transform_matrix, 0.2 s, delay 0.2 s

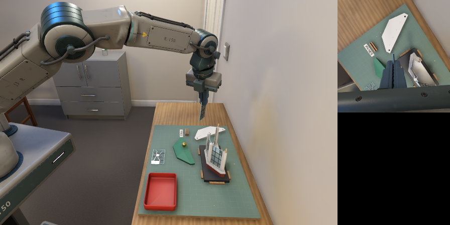R 631 403 217, 6 26 -96, 96 -29 -1, 1. Camera 687 -264 554, -24 83 -51, 96 27 -1
matrix: 0.279 0.958 0.064 0.631 0.923 -0.286 0.258 0.403 0.265 -0.013 -0.964 0.217; gripper: 0.001

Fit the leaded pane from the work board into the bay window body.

matrix: 0.492 0.863 0.117 0.676 0.840 -0.506 0.197 0.361 0.229 0.001 -0.973 0.222; gripper: 0.000
